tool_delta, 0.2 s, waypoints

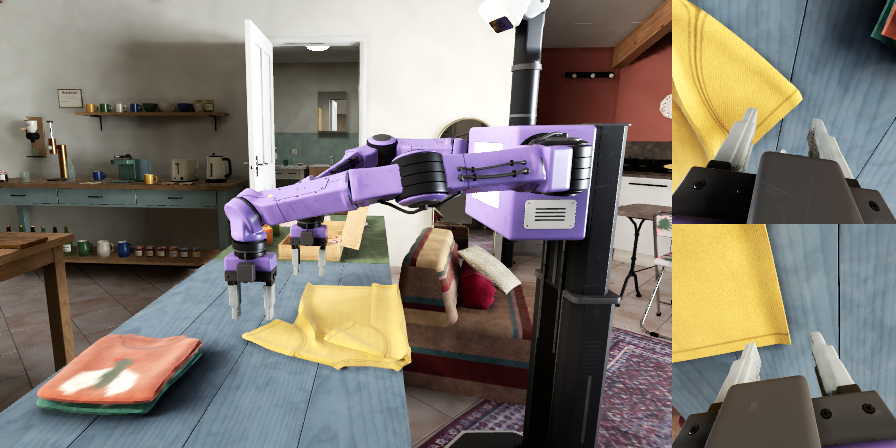R -71 346 1157, 0 100 0, -100 0 8, 58. L -169 349 866, 1 100 0, -100 1 9, 58. Base. Camera 1197, 0 19 98, 100 0 0

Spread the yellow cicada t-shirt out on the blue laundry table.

R500500511500500500481 L509500511499500500480 B500500500
